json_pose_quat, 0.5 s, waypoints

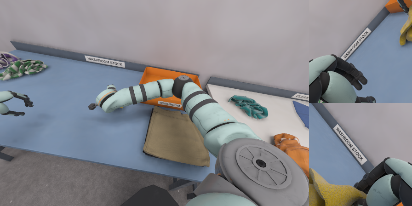R 637 -135 884, 40 -15 -91, 85 -32 42, 2, tips 4 25 104, 18 36 103, 3 44 108. L 638 183 943, 20 -17 -97, -73 63 -26, 23, tips 13 -21 104, 18 -57 105, 3 -56 105. Base. Head -34 35. Camera 178 -49 1293, 53 -46 -71, -55 -83 12
{"right": {"position": [0.637, -0.135, 0.884], "rotation": [0.177, 0.803, 0.556, 0.123], "gripper": 0.002, "thumb": [0.004, 0.025, 0.104], "index": [0.018, 0.036, 0.103], "middle": [0.003, 0.044, 0.108]}, "left": {"position": [0.638, 0.183, 0.943], "rotation": [0.056, -0.413, 0.901, -0.120], "gripper": 0.023, "thumb": [0.013, -0.021, 0.104], "index": [0.018, -0.057, 0.105], "middle": [0.003, -0.056, 0.105]}, "base": [0.000, 0.000, 0.000], "head": [-0.599, 0.618]}

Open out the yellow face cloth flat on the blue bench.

{"right": {"position": [0.594, -0.121, 0.854], "rotation": [0.233, 0.788, 0.546, 0.163], "gripper": 0.000, "thumb": [0.018, 0.066, 0.082], "index": [0.014, 0.014, 0.088], "middle": [0.005, 0.025, 0.096]}, "left": {"gripper": 0.022, "thumb": [0.012, -0.021, 0.104], "middle": [0.003, -0.057, 0.105]}, "head": [-0.598, 0.619]}
